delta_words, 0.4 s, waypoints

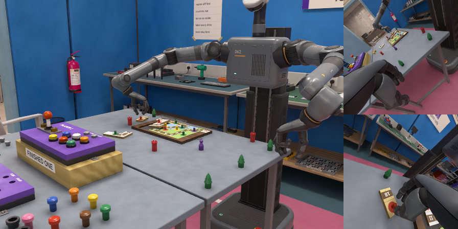R -186 457 1830, 6 100 1, 97 -6 25, 18, tips 17 29 123, 25 64 125, 6 64 124, -13 40 66. L 396 392 1008, -1 100 0, 65 1 -76, 34, tips 17 -21 123, 26 -72 125, 6 -72 125, -13 -40 66. Base. Camera 511, 0 25 97, 100 0 0

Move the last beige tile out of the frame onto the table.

R right 3 down 25 away 1 tipaway 0 close 9t500505500i499493500m500496500r500500500 L right 0 tipaway 0 open 1t500500500i500500500m500500500r500500499 B500500500
